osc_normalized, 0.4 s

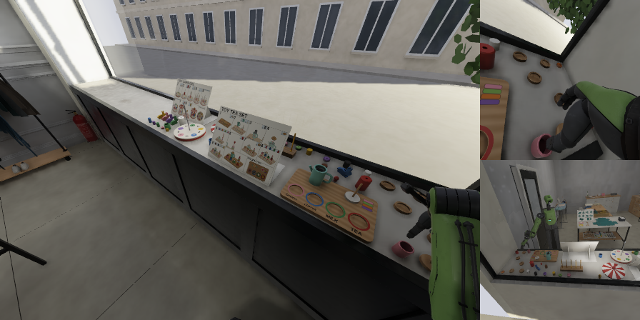R 557 -427 104, -3 -2 -100, 56 -83 0, 67, tips 15 6 124, 24 88 126, 7 88 126, -10 41 66. Base. Camera 130 29 599, 73 26 -63, 34 -94 0

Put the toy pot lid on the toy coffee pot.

[-0.180, -0.258, -0.176, 0.015, -0.037, -0.420, -0.39, 0.000, 0.000, 0.000, 0.000, 0.000, 0.000, 0.000, 0.000, 0.000, 0.000, 0.000, 0.000, 0.000, 0.000, 0.000]
